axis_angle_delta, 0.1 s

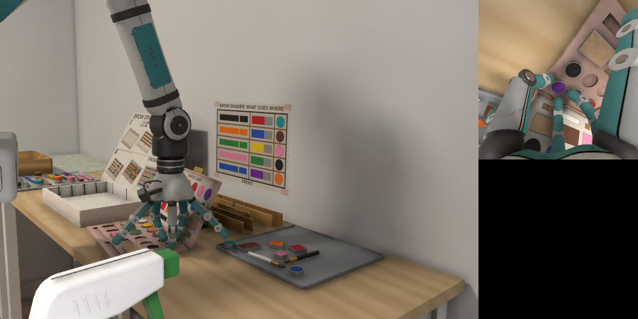R 459 84 29, 0 0 -100, 24 97 0, 34, tips 0 -25 147, 113 -36 129, 14 21 146, -15 20 146, -113 -36 129. Base. Camera 178 -809 347, 44 88 -15, 90 -44 2

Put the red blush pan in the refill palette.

position: 0.0 -0.2 1.2; gripper: 3.6; thumb: 0.0 -0.2 0.0; index: 0.0 0.0 0.0; middle: 0.1 0.1 0.0; ring: -0.1 0.1 0.0; little: 0.0 0.0 0.0
base: 0.0 0.0 0.0
